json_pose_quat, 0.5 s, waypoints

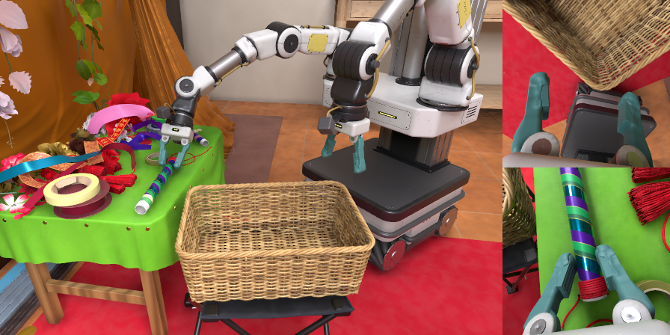R 726 -114 439, 52 43 -74, 73 -67 14, 21. L 494 228 516, 0 -1 -100, 0 -100 1, 72. Camera 1022 670 847, -50 -73 -46, -82 57 -1
{"right": {"position": [0.726, -0.114, 0.439], "rotation": [0.086, -0.842, -0.400, -0.353], "gripper": 0.021}, "left": {"position": [0.494, 0.228, 0.516], "rotation": [0.003, 1.000, 0.000, 0.002], "gripper": 0.072}}

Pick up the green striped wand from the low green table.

{"right": {"position": [0.699, -0.100, 0.501], "rotation": [0.176, -0.844, -0.347, -0.370], "gripper": 0.010}, "left": {"position": [0.510, 0.192, 0.545], "rotation": [0.137, 0.988, 0.007, 0.073], "gripper": 0.050}}
